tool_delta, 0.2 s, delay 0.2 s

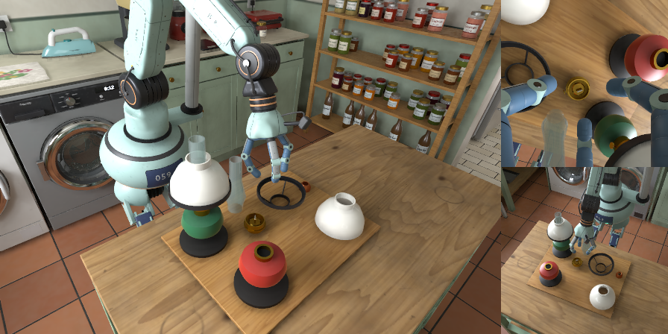R 65 437 598, 17 94 -28, -76 -6 -64, 58, tips 0 -41 146, 30 17 145, -30 17 145. Base. Camera 633, 2 58 82, 100 -4 0

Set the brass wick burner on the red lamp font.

R482527560477505519519t500494502i510506502m489506502 B500500500
